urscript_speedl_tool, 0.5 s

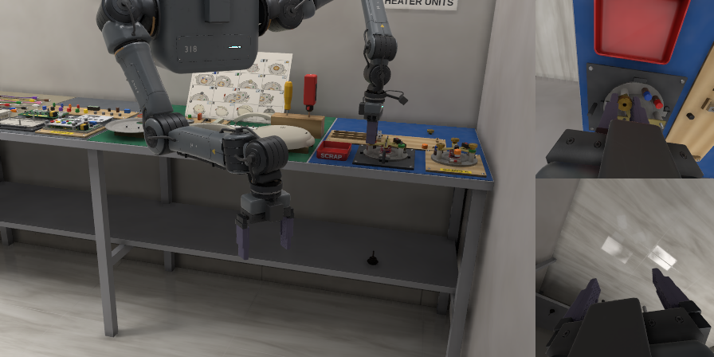R 4 534 1058, 0 100 0, -86 0 -50, 94. L 344 464 1706, 0 100 0, 30 0 95, 24. Base. Camera 531, 1 34 94, 100 -2 0

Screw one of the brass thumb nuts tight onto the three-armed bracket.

speedl(in_tool([0.000, 0.000, 0.000, 0.00, 0.00, 0.00]), a=5) # right
rq_move(0) # right
speedl(in_tool([-0.001, -0.001, 0.000, -0.01, -0.01, 2.24]), a=5) # left
rq_move(216) # left
set_base([0.000, 0.000, 0.000])
